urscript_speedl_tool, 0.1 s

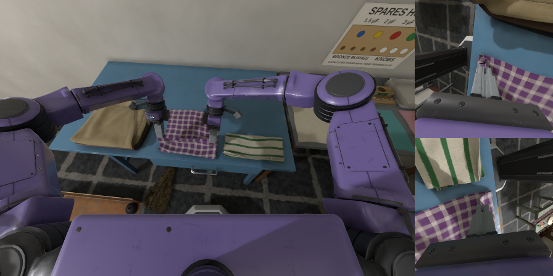R 24 564 318, -5 90 -44, -9 -45 -89, 2. L -204 563 343, -4 90 -44, 10 44 89, 2. Base. Head 0 60. Camera 1437, 0 87 50, 100 0 0

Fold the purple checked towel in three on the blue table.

speedl(in_tool([-0.004, -0.068, 0.019, -0.23, 0.00, -0.01]), a=5) # right
rq_move(251) # right
speedl(in_tool([0.003, 0.069, 0.019, 0.27, 0.00, 0.00]), a=5) # left
rq_move(255) # left
set_base([0.000, 0.000, 0.00])
set_head([0.00, 0.00])
